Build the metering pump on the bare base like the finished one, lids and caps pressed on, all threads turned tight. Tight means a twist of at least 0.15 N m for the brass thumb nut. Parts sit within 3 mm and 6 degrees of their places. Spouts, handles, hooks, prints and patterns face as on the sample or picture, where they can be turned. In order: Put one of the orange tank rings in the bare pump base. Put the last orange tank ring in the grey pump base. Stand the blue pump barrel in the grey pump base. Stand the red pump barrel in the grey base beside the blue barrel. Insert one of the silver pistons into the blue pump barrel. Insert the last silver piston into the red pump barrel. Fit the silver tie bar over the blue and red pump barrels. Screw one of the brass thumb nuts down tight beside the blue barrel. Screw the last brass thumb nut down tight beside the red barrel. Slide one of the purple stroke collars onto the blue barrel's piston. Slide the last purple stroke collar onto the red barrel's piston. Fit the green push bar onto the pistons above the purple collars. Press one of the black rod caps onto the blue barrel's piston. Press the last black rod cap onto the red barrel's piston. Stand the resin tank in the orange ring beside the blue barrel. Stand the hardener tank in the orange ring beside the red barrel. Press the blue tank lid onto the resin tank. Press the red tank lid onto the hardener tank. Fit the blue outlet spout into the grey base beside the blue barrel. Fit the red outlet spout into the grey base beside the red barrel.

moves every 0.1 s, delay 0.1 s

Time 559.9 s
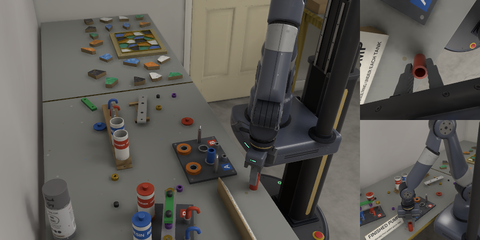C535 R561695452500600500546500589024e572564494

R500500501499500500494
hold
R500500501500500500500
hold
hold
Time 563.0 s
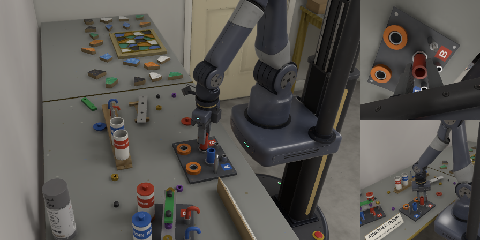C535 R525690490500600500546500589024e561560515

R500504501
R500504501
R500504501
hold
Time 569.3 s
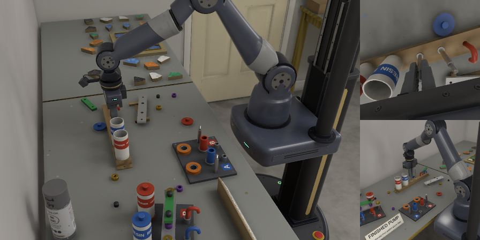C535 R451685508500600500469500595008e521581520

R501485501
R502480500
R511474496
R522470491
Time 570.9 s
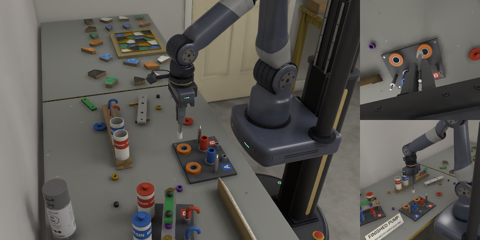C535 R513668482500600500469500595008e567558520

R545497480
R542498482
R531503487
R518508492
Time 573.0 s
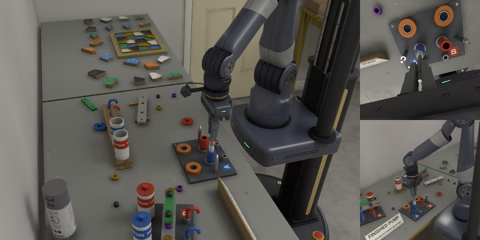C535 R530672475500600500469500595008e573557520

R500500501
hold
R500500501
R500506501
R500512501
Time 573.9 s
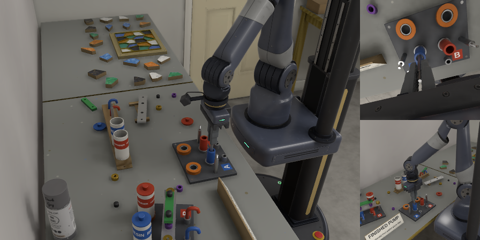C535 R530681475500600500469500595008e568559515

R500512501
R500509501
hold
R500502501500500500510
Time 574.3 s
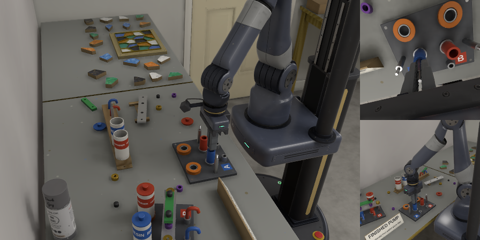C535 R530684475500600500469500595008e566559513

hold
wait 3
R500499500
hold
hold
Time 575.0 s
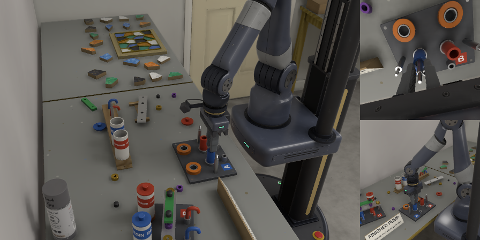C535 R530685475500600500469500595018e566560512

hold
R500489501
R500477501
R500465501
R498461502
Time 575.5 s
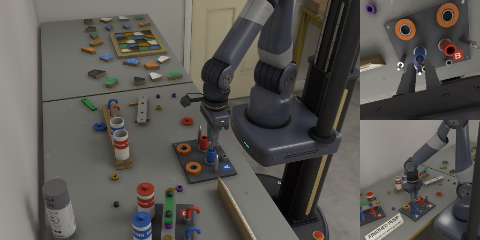C535 R530676475500600500469500595018e571558518

R487467508
R473479515
R462492521
R456500525500500500504
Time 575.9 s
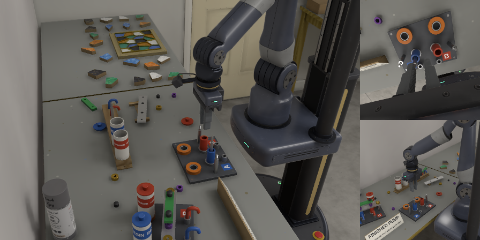C535 R520666480501600500469501595018e573557522

R453503528
R453503528
R453503527
R453504527
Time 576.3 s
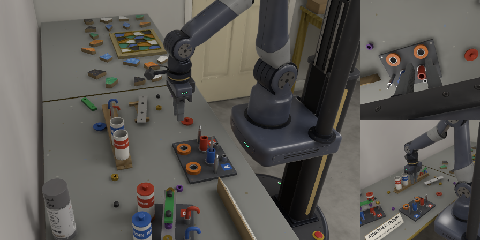C535 R499667492501600499469501595022e561559520

R453504527
R454503527
R454503527
R454504527
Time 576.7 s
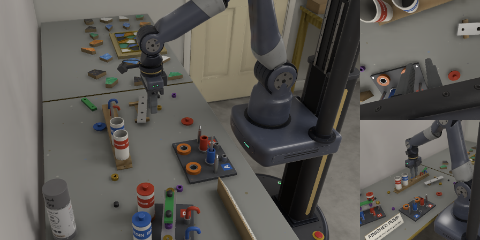C535 R479668503501600499469501595022e547564520

R454504527
R454503526
R455502526
R458502525
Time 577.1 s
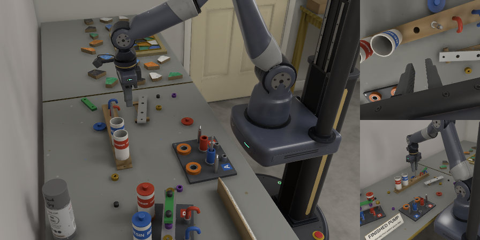C535 R458670514501600500469501595022e532572523

R466502520
R477502514
R489500507
hold
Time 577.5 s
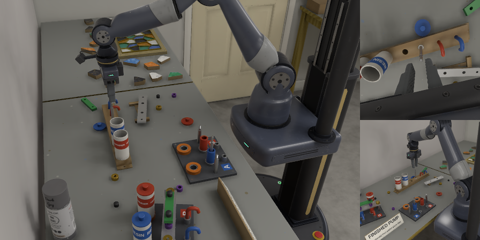C535 R447671520501600500469501595022e523578526

hold
hold
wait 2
R502499500
hold
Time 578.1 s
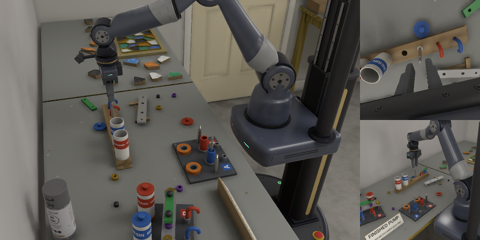C535 R447671520500600500469500595022e524578526

hold
R501499500
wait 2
R500505500
R500512500
R501517500
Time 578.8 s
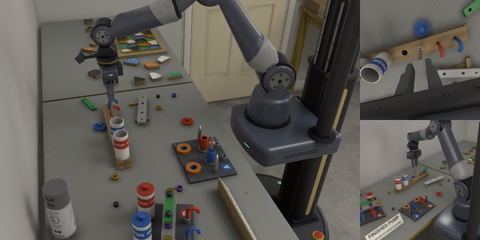C535 R447672520500600500469500595022e523579525

R501518501
R501518501
R501518500
R501516500
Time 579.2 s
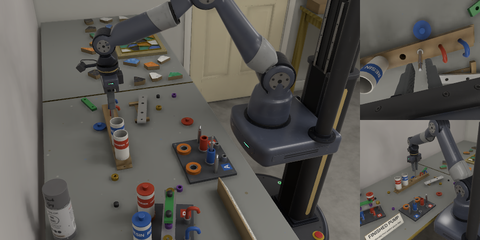C535 R447680520500600500469500595022e520581525

R501514500
R501507501
hold
hold
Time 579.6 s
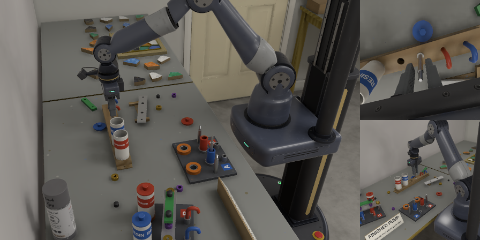C535 R447685520500600500469500595022e519583525

R500499500500500501478
hold
R501499500
hold
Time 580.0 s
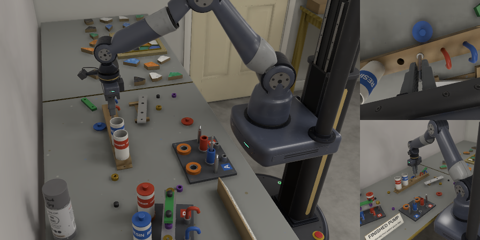C535 R447685520500600500469500595008e519582525

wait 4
R501495500
R501490500
R500482500
R503477499
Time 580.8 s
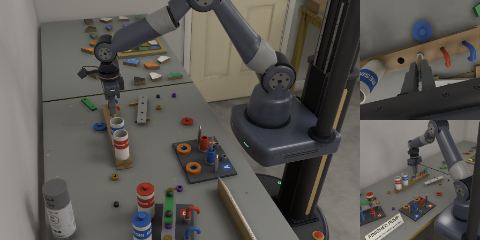C535 R447683520500600500469500595008e520581525

R516476495
R530478489
R541484484
R548491481
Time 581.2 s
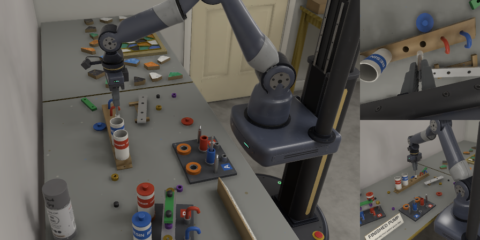C535 R456673516499600500470500595008e532572524

R551494480
R552494480
R552495480
R551495480
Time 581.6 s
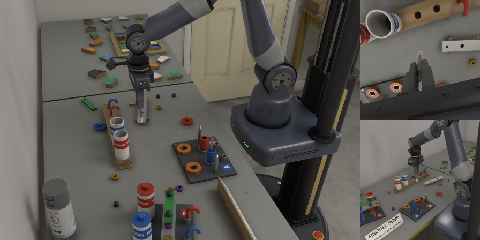C535 R478671508499600500469500595008e548563522

R552494480
R550494480
R551494480
R551495480
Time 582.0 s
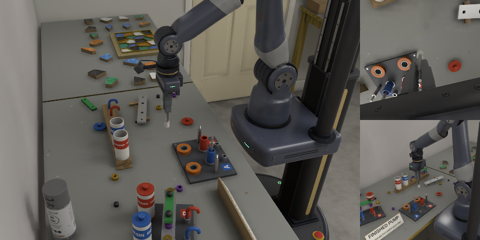C535 R500669500499600500469500595008e566558523

R550495480
R547497481
R536502486
R521507492
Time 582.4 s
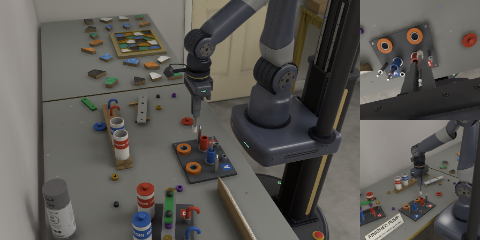C535 R522667492499600500469500595008e579557527

R509506496
hold
hold
hold
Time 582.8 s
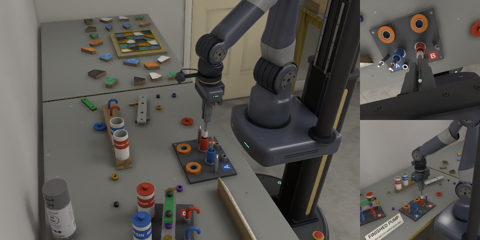C535 R525669490500600500469500595008e579557527

hold
hold
R499500501
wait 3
R499502500
R499505500
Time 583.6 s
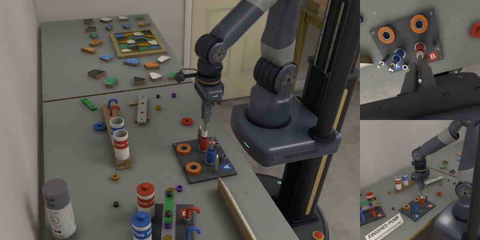C535 R525670490500600500469500595008e578557526

R500506501
R500506501
hold
hold
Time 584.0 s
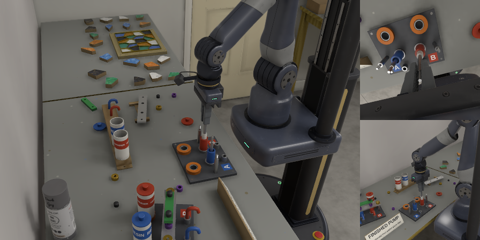C535 R525672490500600500469500595008e576557525

hold
R500506500
R500512500
R500517500
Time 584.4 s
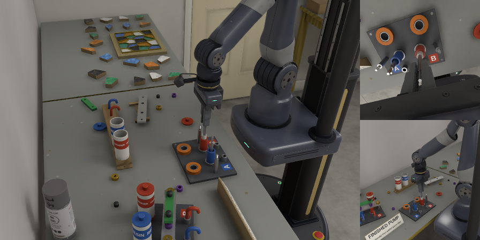C535 R525675490500600500469500595008e575557524

R500519501
R500519501
R500517500
R500513500
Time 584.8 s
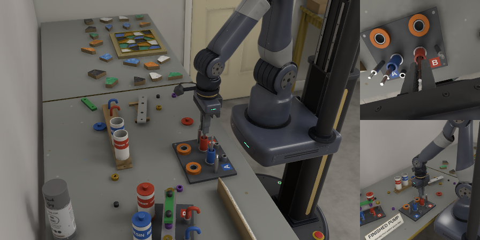C535 R525682490500600500469500595008e569558520

R500509501
R500505501
R500502500500500500510
hold
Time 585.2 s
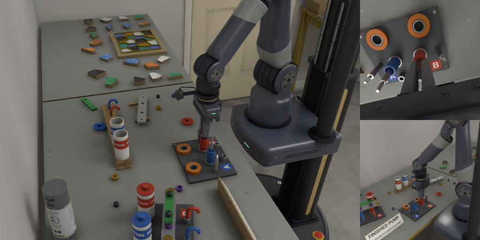C535 R525684490500600500469500595012e567558519

hold
hold
hold
hold
R500489501
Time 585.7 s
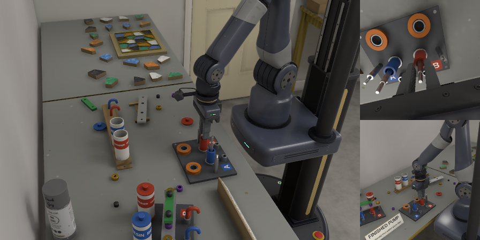C535 R525685490500600500469500595018e567558519

R500478501
R500466501
R499461502500499499500
R494469508500495499500
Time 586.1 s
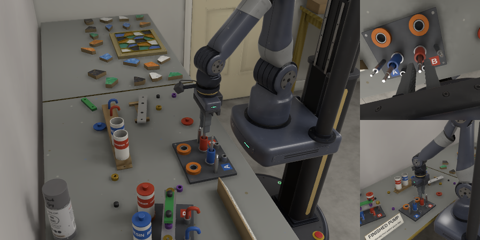C535 R525674490500600500469500595018e577557525

R486484515500491500500
R479499523500488500500
R475508527500487500526
R478511524501486500500
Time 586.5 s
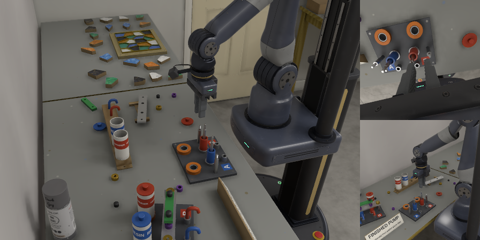C535 R518669498500600499456501590018e575557526

R482509520501486500500
R482510521500484501500
R479512525500483501500
R476513527500482500500
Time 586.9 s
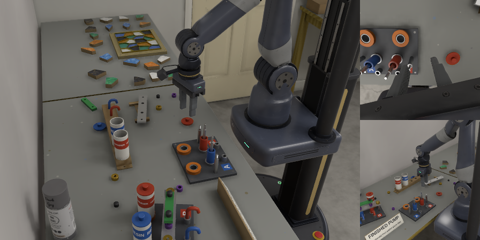C535 R509673507500600500437500577044e567558525

R475513527500482500500
R475513528500482500500
R475513528501482501500
R475513528501482501500
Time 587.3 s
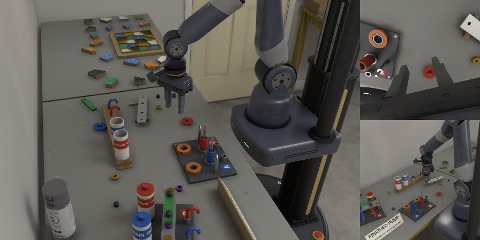C535 R498679519501600499418501558044e555561526

R475513528500482500500
R475513528500483500500
R475514528500483501500
R475514528500482501500
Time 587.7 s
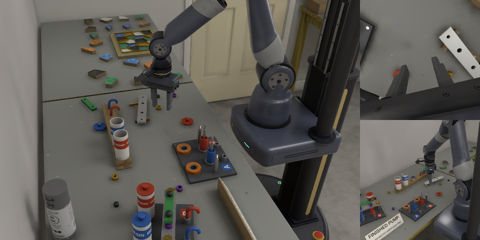C535 R486685531501600500406501534044e542566531

R475513528501482500500
R475513528501482500500
R476513527500483501500
R480511523500485501500
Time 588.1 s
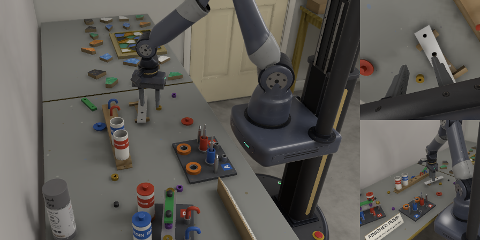C535 R475691542501600500400501507044e531572536

R486508517500489501500
R492504509500494500500
hold
R501499500
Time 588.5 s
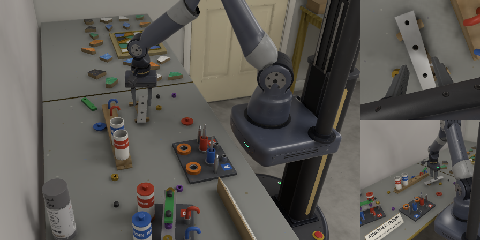C535 R469694548501600500400500494044e527576539

hold
hold
hold
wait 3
R501504501
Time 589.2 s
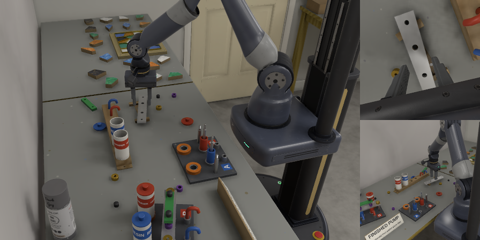C535 R469694548500600500400500494044e528575539

R501510501
R501512501
R501511501
hold
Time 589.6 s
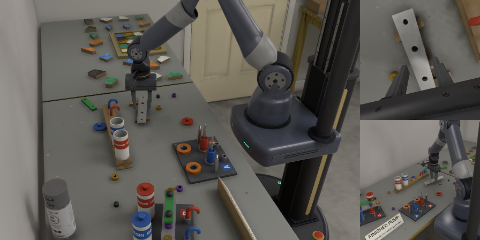C535 R470699549500600500400500494044e525577540

R501502500
hold
R500500500500500501479
hold
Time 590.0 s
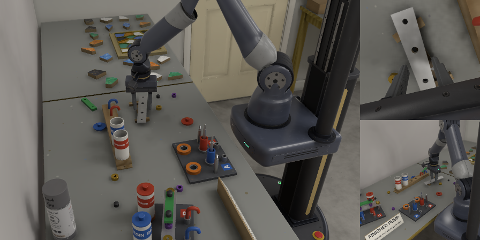C535 R469699549500600500400500494035e525578540

R501499500
hold
hold
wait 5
R502490499
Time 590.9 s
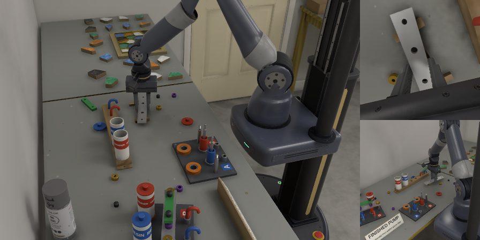C535 R470699549500600500400500494031e525578540

R505482495500499500500
R514478484500498500500
R523478472500497500500
R529480466500496500500
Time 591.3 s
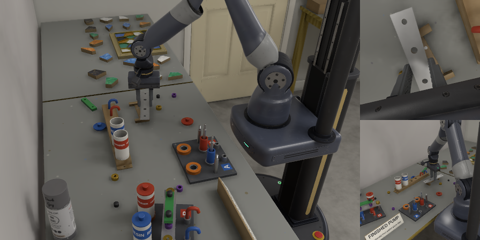C535 R475691542499600500400499491031e533571535

R531482464500496500500
R532482463500496499500
R532481463500496499500
R531481463499496500500
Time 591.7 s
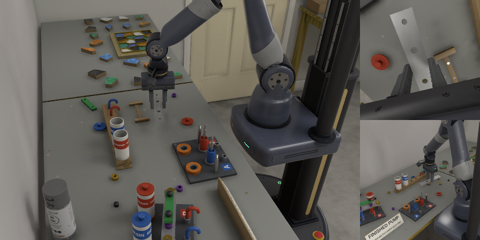C535 R489683527500600501401500485031e547564528

R531482463499496500500
R532482463500496500500
R531482463500497500500
R531481463499496500500
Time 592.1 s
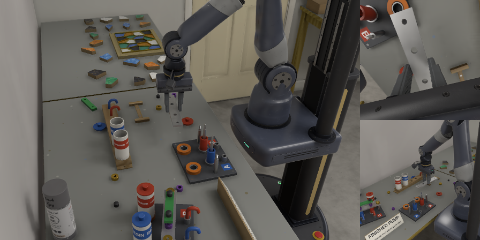C535 R503676511499600501402499480031e563559525

R531482463499496499500
R532485463499496499500
R531488462499497500500
R532493462500496500500
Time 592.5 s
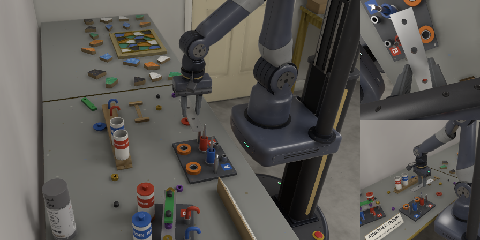C535 R517670495499600500403499474031e575557525

R530498464500496499500
R522504473499497499500
R513508484
R506506493
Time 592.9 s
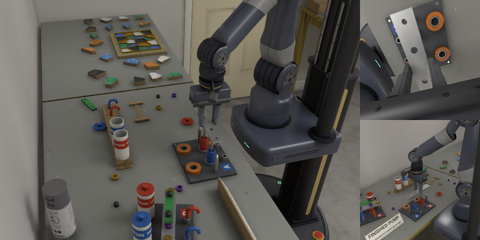C535 R527671483500600500405500470031e576557524

hold
hold
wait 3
R499500501
hold
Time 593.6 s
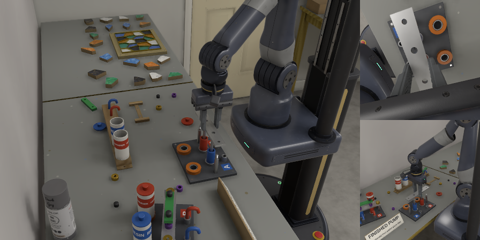C535 R528672483500600500405500470031e576557524

hold
hold
R500500501
R499503501500499500500
R499505500
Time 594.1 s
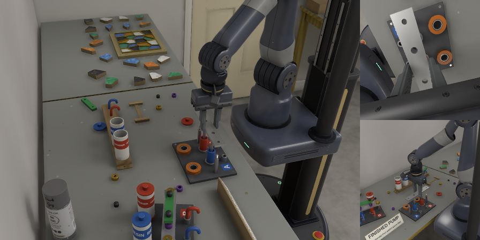C535 R527672483500600500405500470031e575557523

R500505500
R501504501
R501505501
R500505501
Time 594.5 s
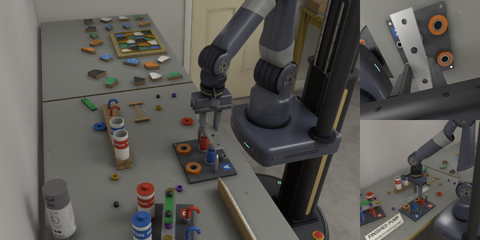C535 R528675483500600500405500469031e574557522

R500505500
R500505501
R500505501
R500504501
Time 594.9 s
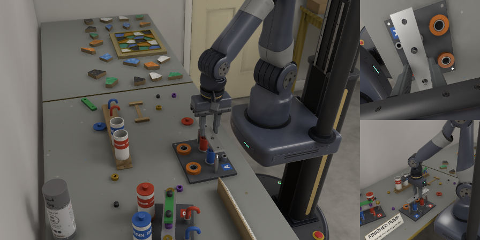C535 R527677483500600500405500469031e572558520

R500504500
R500505500
R500505500
R500505501
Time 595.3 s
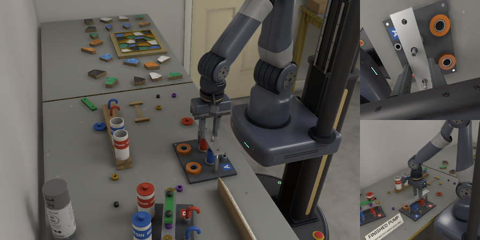C535 R527680482500600500405500469031e570558519

R500505501
R500505501
R500505500
R500505501
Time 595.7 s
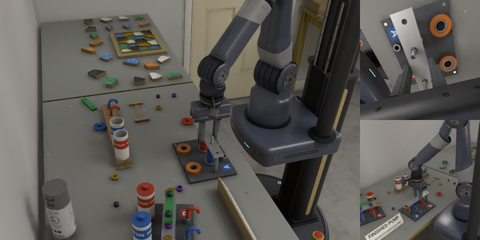C535 R527682482500600500405500469031e568558517

R500505501
R500505501
R501504500
R500504500
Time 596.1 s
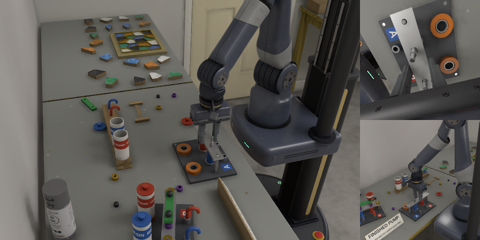C535 R528685483500600500405500469031e566559516

R500505500
R500504501
hold
hold
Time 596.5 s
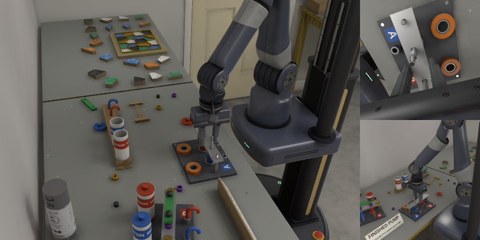C535 R527687483500600500405500469031e565559515

hold
R500500500500500500510
R500500500500500500509
hold
hold
